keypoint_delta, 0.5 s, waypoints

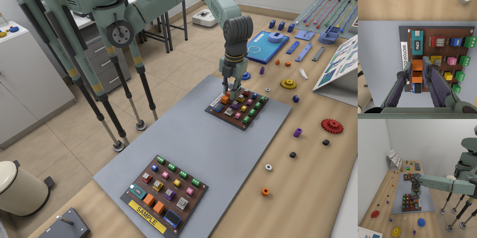R 150 519 582, 0 100 0, 76 0 -65, 24. Base. Camera 570, -8 75 66, 99 10 0

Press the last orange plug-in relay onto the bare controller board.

R500497500489500510512499490
